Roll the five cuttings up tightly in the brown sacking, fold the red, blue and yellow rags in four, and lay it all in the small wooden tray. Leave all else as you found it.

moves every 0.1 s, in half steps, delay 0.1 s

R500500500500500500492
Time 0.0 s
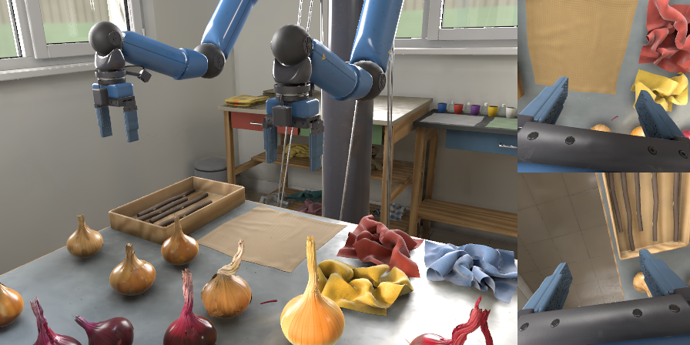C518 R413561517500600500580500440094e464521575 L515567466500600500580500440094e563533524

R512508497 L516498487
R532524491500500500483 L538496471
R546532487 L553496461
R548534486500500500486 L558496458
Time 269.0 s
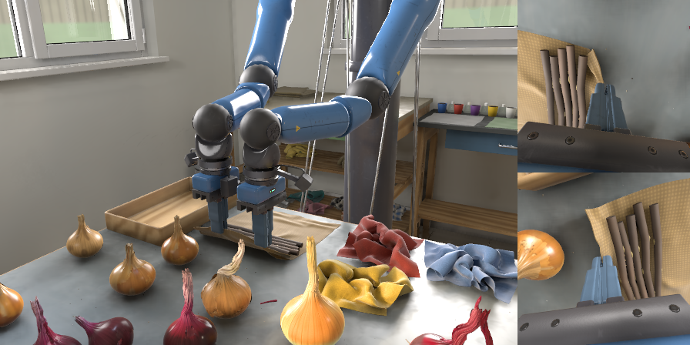C518 R476602467499600499560502580002e499534544 L499602450499600499439499421002e560540502

R504486507494500506500 L507486507493500504500
R504490507494500506500 L507488507493500504500
R504492507493500504500 L507490507493500504500
R507492507493500504500 L507492507493500504500
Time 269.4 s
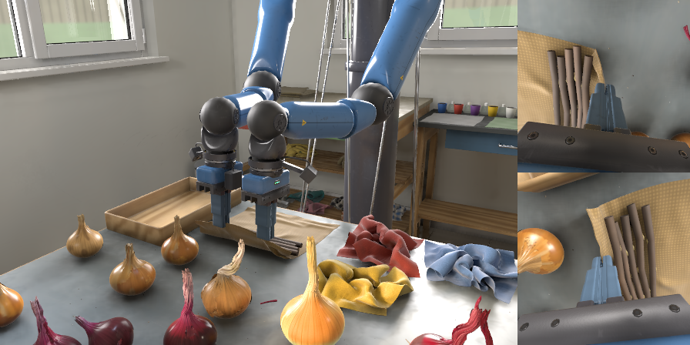C518 R477599469495600494560508580002e501539548 L500599451495600494439492421002e563544506

R508492509493500507500 L507494510493500504500
R507494510493500507500 L508494512492500505500
R508494512492500505500 L509494511493500507500
R509494511492500505500 L509496511493500507500
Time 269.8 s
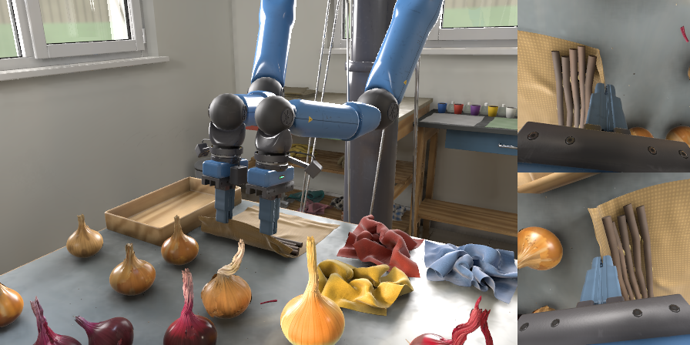C518 R478598471491599488560515579002e504543554 L502598454491599488440485421002e568548510

R510496512493500507500 L509496511492500505500
R510496512493500507500 L510496512492500505500
R509498513492500505500 L510498512492500505500
R509500513492500505500 L509500513492500505500
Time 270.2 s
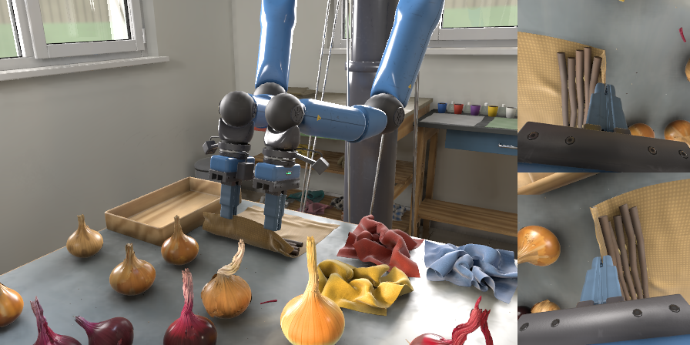C518 R480597473486597482559523578002e507548560 L504597456486597482441478422002e573551515

R510500512493500507500 L509500513491500508500
R510500512491500508500 L510500512491500508500
R510502512490500507500 L511502514492500505500
R511504514492500505500 L510504512492500505500
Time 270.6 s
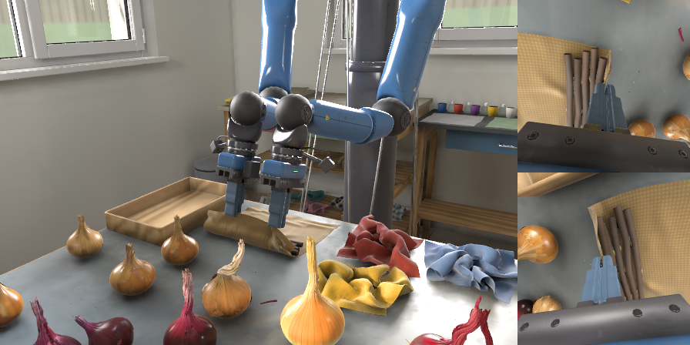C518 R482597476481595475557531576002e509552567 L506597459481595476442470424002e578555520

R510504515493500507500 L510504512491500508500
R509504513491500508500 L510504515491500508500
R511504514490500507500 L511504514492500505500
R511504514492500505500 L510504512492500505500
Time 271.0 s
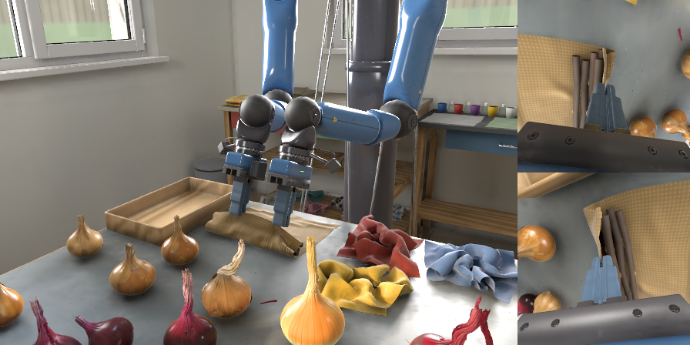C518 R485598479477592469555539574002e512555574 L508598462477592470444462427002e585557526

R509504513493500507500 L510504512490500507500
R508504512493500507500 L510504512492500505500
R510506512493500504500 L510504512494500506500
R510506512493500504500 L509506511494500506500
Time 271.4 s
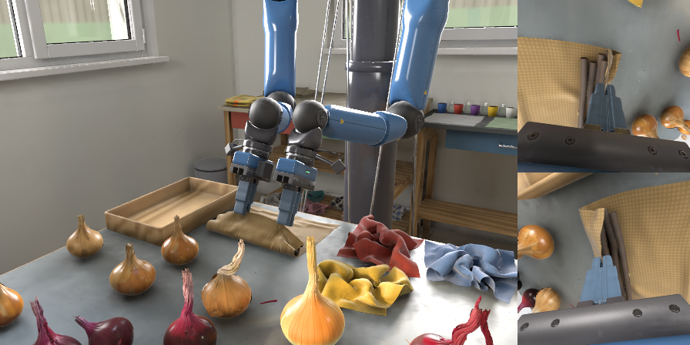C518 R487599482472589464553546571002e514557581 L510599465473589464446455429002e591559531

R509506513493500504500 L510508512493500504500
R508506512493500504500 L509506513493500504500
R509506511493500504500 L508506512493500504500
R509506511494500506500 L509508511495500503500
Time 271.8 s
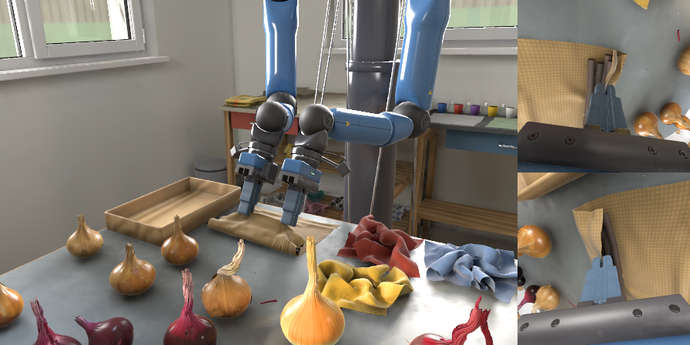C518 R489601485470586459552551569002e515558587 L512601468469586460448449432002e596560535

R508508512494500506500 L509506511496500505500
R508508512495500503500 L509508511494500506500
R509508511495500503500 L509508511493500504500
R509508511493500504500 L509508511493500504500
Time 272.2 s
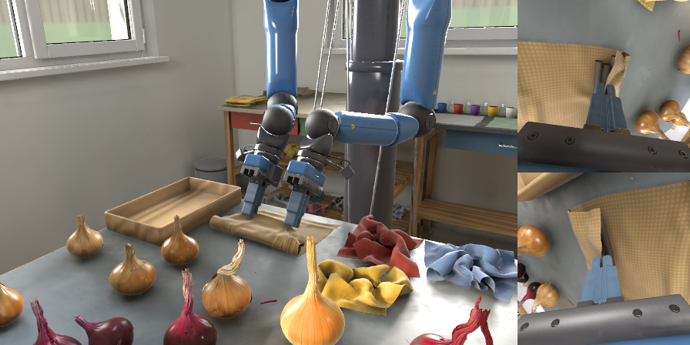C518 R491602487467583456550555567002e516559592 L514603470466583456449445434002e601560538

R507508510493500504500 L507508510493500504500
R504504507
L501500502
hold
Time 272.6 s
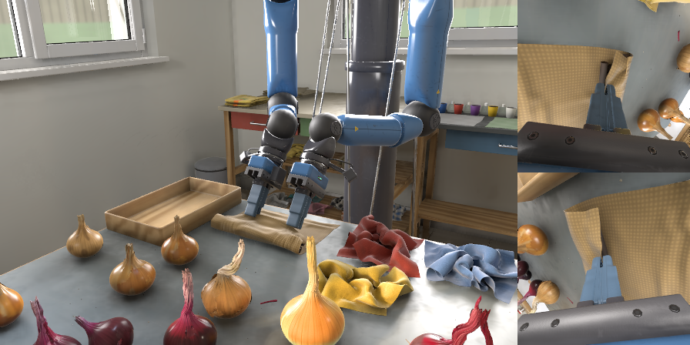C518 R492604489465581453549559565002e517560596 L515604472464581453451441436002e604560540

hold
hold
R501504502498500501500 L502502503498500501500
R502506503498500504500 L505506504497500502500
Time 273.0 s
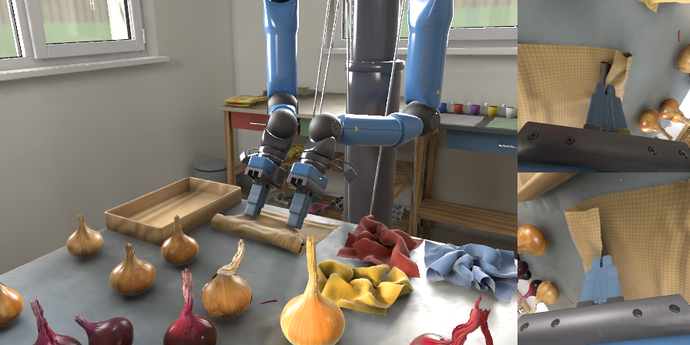C518 R492604489465581453549559565002e517560596 L515604472464581453451441436002e604560540

R503506505496500505500 L506506506496500505500
R503502505495500503510 L503504505498500504510
R503500505498500501508 L503502505498500501508
R502500503500500500516 L502500503498500501516
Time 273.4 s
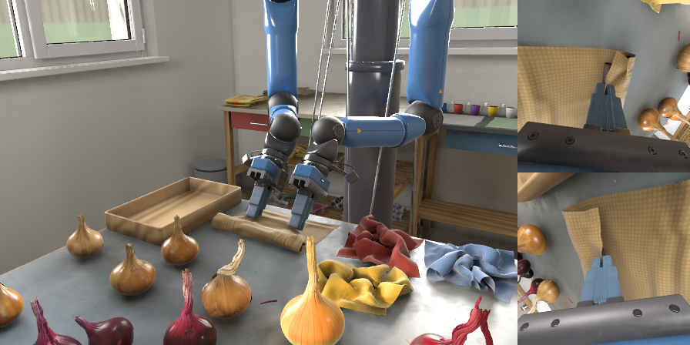C518 R493605490463579451547562563002e517560598 L516605473463579452452439437002e607560542

R502500503 L502498503
R503498505500500500511 L503496505502500499509
R505492508505502497500 L505494508506500494500
R508488512509500492500 L508488512509500492503
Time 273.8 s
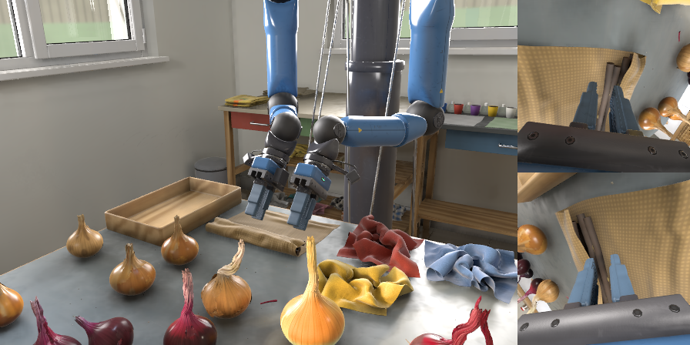C518 R493605491463579452548561563021e517560599 L517605474463580452452440437021e608560542

R510484515511500491500 L511484517511500491500
R510480520513500491505 L513482520511500491500
R512482523513500491500 L513484520513500491500
R511488524512500490500 L511486521513500491503
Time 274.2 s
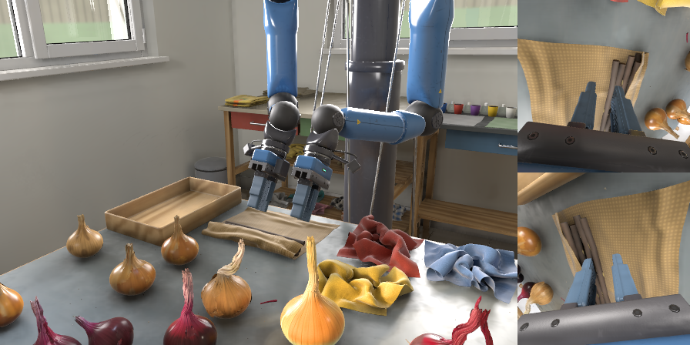C518 R496601495469586459552552568026e517560598 L519601478469586459448448432024e607560542

R510494522514500489500 L511492521514500489500
R510498520516500487503 L510498520516500487500
R510500520517500486500 L511500517517500486500
R509502518517500486500 L512502518517500486503
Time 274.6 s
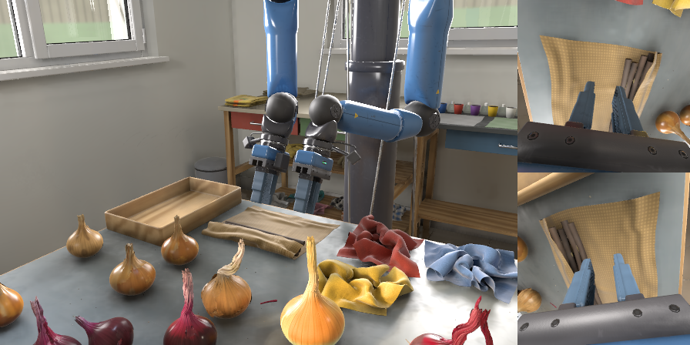C518 R498600500477592469556539573029e517560597 L522600482476592469444461427027e604560540

R507502519517500486500 L510502520517500486500
R509504521517500486500 L511504521517500486500
R510506522517500486500 L510506520517500486500
R510508522518500488503 L510508520517500486500
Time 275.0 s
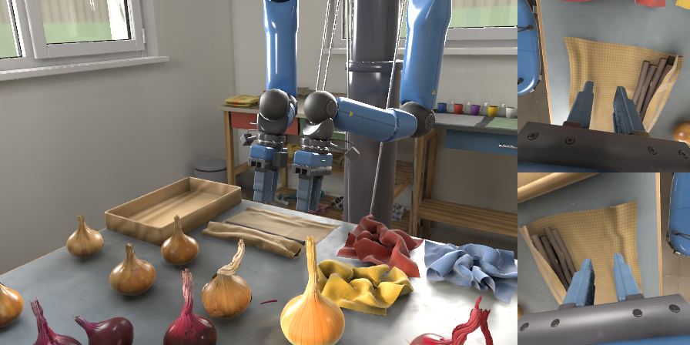C518 R500601504487597482559523578029e516559593 L524601487486597482441477423030e600560538

R509510521518500488500 L510510520517500486500
R507512519516500487500 L510512520516500487503
R505506511509500492500 L508508512509500492500
hold
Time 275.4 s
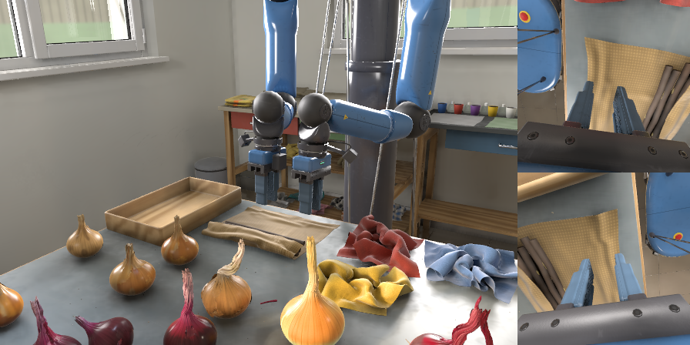C518 R501603508495600494560508579032e515559590 L527603491495600494439492421031e596560535

R501500502
hold
hold
hold
R500506500 L498506501502498499500
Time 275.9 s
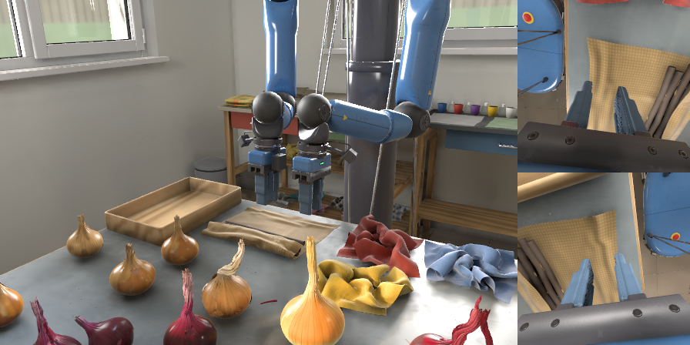C518 R502603509496600494560507580032e515559590 L527603491496600494439493421033e596560535

R500514500502498499500 L500514500503498498497
R500516500503498498500 L500516500503498498500
R499514498503498498500 L500516500503498498500
R499514498503498498500 L500516500
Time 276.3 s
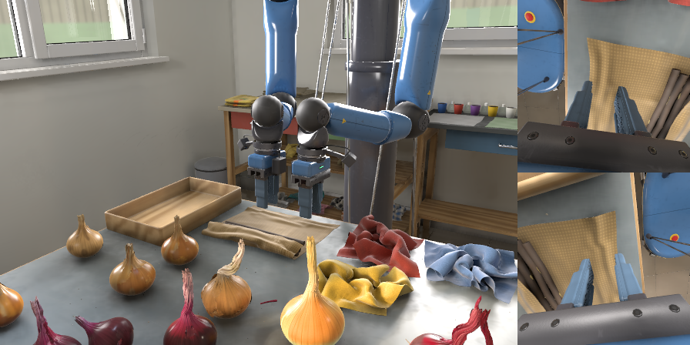C518 R502606509497600496560505580032e515559589 L527606491497600496440495420033e595560535

R500514500503498498497 L500514500502498499500
R500514500 L501514502503498498500
R500516500503498498500 L500516500503498498500
R500516500 L500516500503498498500
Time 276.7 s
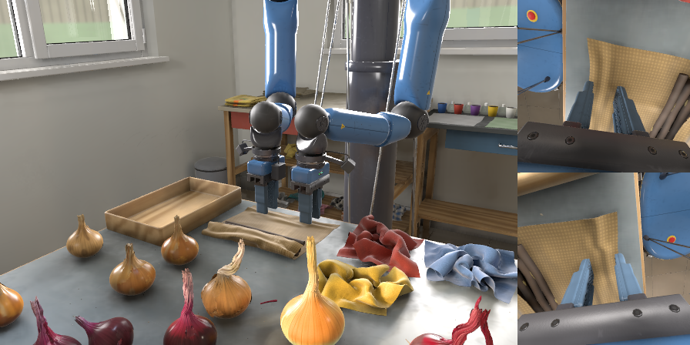C518 R502609509498600498559503581032e515559588 L527609491499600498441498419030e595560534

R499514498501498497500 L500514500
R500508500 L500506500502498499497
R500506500502500499500 L500506500500500500509
L500506500500500500500
